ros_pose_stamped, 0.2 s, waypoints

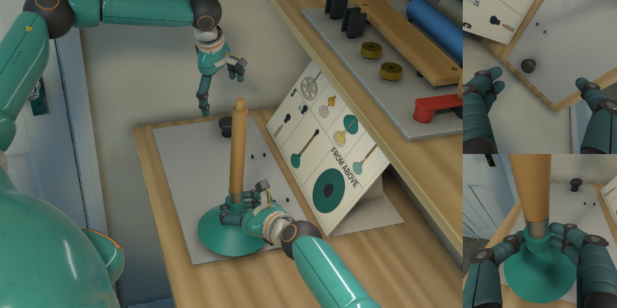R 492 51 100, 15 90 -41, 99 -17 0, 31, tips 0 -27 145, 12 22 146, -12 20 146. L 633 285 199, 27 7 -96, -93 -26 -28, 107, tips 0 63 146, 12 -62 147, -12 -61 147. Base. Camera -92 -597 944, 51 59 -63, 77 -63 3
right_pose: {position: {x: 0.4924, y: 0.0510, z: 0.1000}, orientation: {x: -0.642, y: -0.540, z: -0.416, w: 0.352}}
right_gripper: {position: 0.0313}
right_thumb: {thumb_x: 0.0000, thumb_y: -0.0274, thumb_z: 0.1451}
right_index: {index_x: 0.0115, index_y: 0.0216, index_z: 0.1457}
right_middle: {middle_x: -0.0115, middle_y: 0.0205, middle_z: 0.1457}
left_pose: {position: {x: 0.6325, y: 0.2851, z: 0.1990}, orientation: {x: -0.788, y: 0.600, z: -0.088, w: 0.110}}
left_gripper: {position: 0.1072}
left_thumb: {thumb_x: 0.0000, thumb_y: 0.0627, thumb_z: 0.1457}
left_index: {index_x: 0.0115, index_y: -0.0618, index_z: 0.1466}
left_middle: {middle_x: -0.0115, middle_y: -0.0615, middle_z: 0.1468}
base: {forward: 0.0000, left: 0.0000, turn_left: 0.000}

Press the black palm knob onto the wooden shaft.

right_pose: {position: {x: 0.4924, y: 0.0512, z: 0.0990}, orientation: {x: -0.641, y: -0.541, z: -0.416, w: 0.352}}
right_gripper: {position: 0.0161}
right_thumb: {thumb_x: 0.0000, thumb_y: -0.0033, thumb_z: 0.1361}
right_index: {index_x: 0.0115, index_y: 0.0006, index_z: 0.1377}
right_middle: {middle_x: -0.0115, middle_y: 0.0021, middle_z: 0.1388}
left_pose: {position: {x: 0.6546, y: 0.3062, z: 0.1696}, orientation: {x: -0.891, y: 0.425, z: -0.124, w: 0.099}}
left_gripper: {position: 0.1073}
left_thumb: {thumb_x: 0.0000, thumb_y: 0.0628, thumb_z: 0.1457}
left_index: {index_x: 0.0115, index_y: -0.0616, index_z: 0.1465}
left_middle: {middle_x: -0.0115, middle_y: -0.0618, middle_z: 0.1468}
base: {forward: 0.0000, left: 0.0002, turn_left: 0.000}
